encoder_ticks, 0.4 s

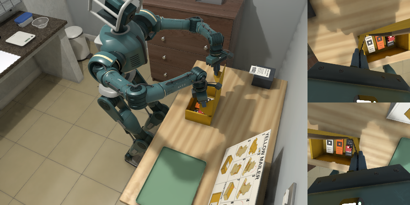R joints 104 30 -104 90 96 -74 34, 533 -109 181, 17 8 -98, 42 -91 0, 2. L joints 77 33 -65 93 75 -97 25, 529 140 180, 17 -10 -98, -49 -87 0, 2. Torso joints 377. Base. Camera 727 -926 1153, -34 57 -75, 90 43 -8
3237,2391,860,3073,3145,1208,2437,2,2922,2428,1303,3102,2897,942,2331,2,377,0,0,2048

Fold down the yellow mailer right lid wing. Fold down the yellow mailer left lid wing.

3269,2332,820,3079,3132,1200,2760,0,2938,2378,1283,3099,2863,899,2633,0,376,0,0,2048
